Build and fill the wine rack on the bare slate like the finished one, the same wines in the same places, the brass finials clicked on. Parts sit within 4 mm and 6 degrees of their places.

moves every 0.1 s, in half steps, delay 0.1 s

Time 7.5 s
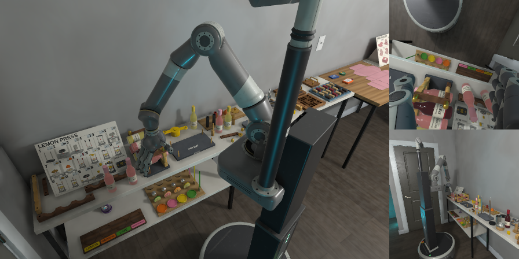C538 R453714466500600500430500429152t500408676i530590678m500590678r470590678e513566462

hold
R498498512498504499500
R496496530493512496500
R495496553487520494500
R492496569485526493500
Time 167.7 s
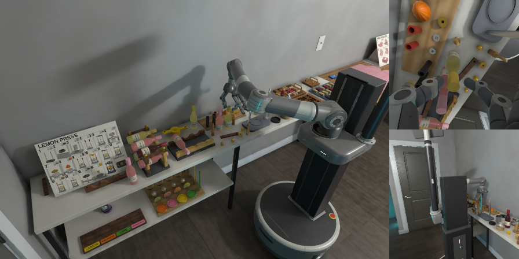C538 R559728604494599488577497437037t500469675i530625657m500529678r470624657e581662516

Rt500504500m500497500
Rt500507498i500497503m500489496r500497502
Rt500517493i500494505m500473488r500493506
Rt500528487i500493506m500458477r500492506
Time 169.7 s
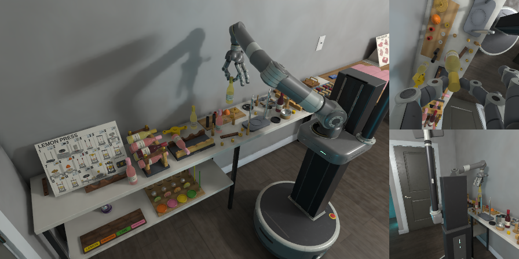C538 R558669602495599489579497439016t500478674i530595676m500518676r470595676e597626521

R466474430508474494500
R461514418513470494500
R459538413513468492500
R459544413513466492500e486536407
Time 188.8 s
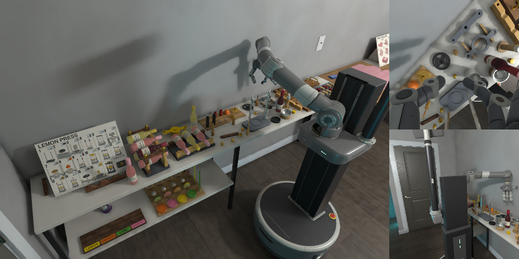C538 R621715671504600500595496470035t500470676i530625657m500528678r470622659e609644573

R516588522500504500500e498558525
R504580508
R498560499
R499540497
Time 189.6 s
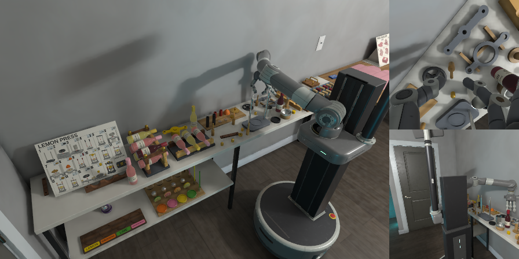C538 R626739677504600498594496467035t500470676i530625657m500528678r470622660e611658581

hold
hold
R498520499502502501500
R496542499
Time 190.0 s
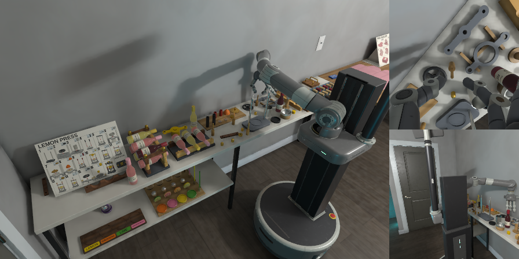C538 R626740677503600499594496467035t500470676i530625657m500528678r470622660e610658581

R496558499
R500564500
R502564501
R500558500
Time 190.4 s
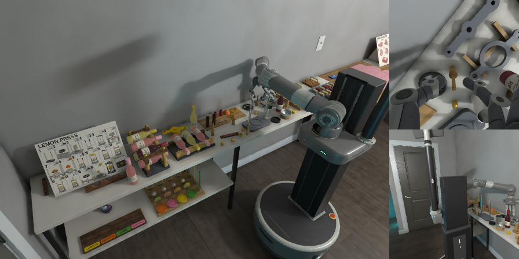C538 R625754677503600499594496466035t500470676i530625657m500528678r470622660e609665582

R499544497
R501530498
R500514500
hold
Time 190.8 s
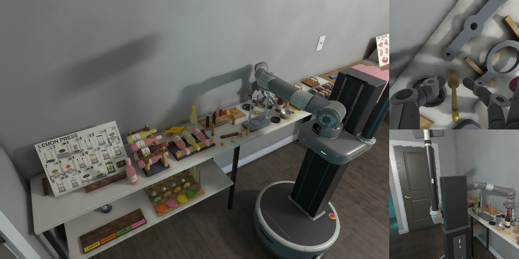C538 R625762677503600499594497466035t500470676i530625657m500528678r470622660e609669582

hold
Rt500504500m500495500r500503497
Rt500511500m500488500
Rt500508498i500498501m500487496r500502499
Rt500502500i500500499m500497499r500503497
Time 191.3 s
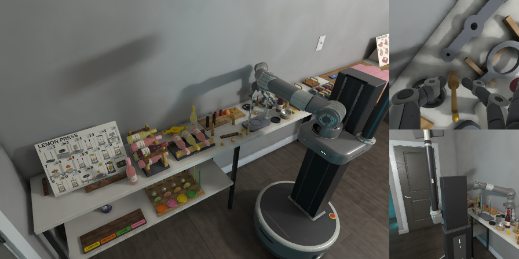C538 R625762677503600499594497466026t500474676i530625657m500523679r470621660e609669582

Rt500503499i500501499m500495498
Rt500515495i500497503m500478492r500497502
Rt500526488i500494505m500462480r500492506
Rt500532484i500493506m500455473
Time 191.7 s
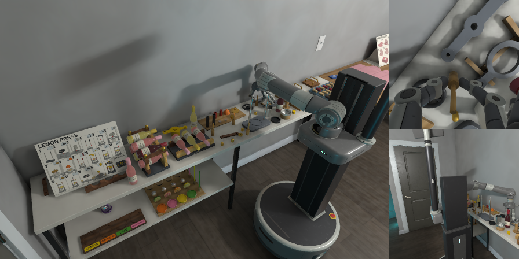C538 R625762677503600499594497466017t500477675i530624657m500517677r470623658e609669582

R500496500t500530485i500492506m500458475r500492506
R499474497t500528487i500492506m500459477r500492505e497492497
R494450494t500527487i500492506m500460477r500492505
R474440477t500526488i500492505m500460478r500492505
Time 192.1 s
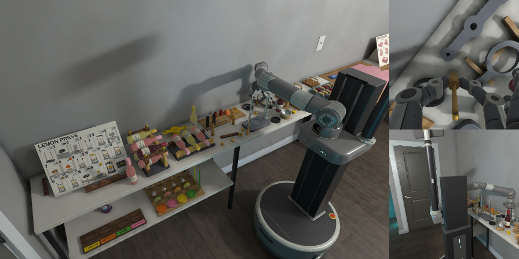C538 R625759677503600499594497466014t500479675i530614665m500517677r470612666e609668582

R452440459500502500500i500492505m500461478r500493504
R433456442498504499500i500492505r500493504
R423474433498504499500i500492505m500461479r500493504
R420482430e454488428
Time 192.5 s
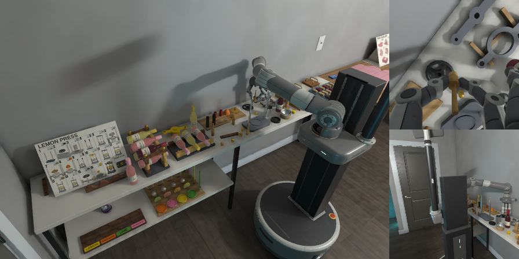C538 R616747668503600499593497464014t500479675i530604672m500517677r470603671e602660572

R420482430498502499500i500497501r500494503e458492428
R419480432498504499500
R419480432498504499500t500525488i500499500m500462479r500496502
R422482430500504500500i500497501
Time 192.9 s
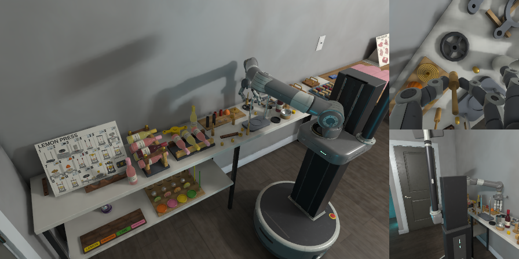C538 R598743653503600499593497462014t500479675i530598675m500517677r470597675e593657556

R420484430
R419484432498502499500
R419486432498504499500e479506441
R419488432
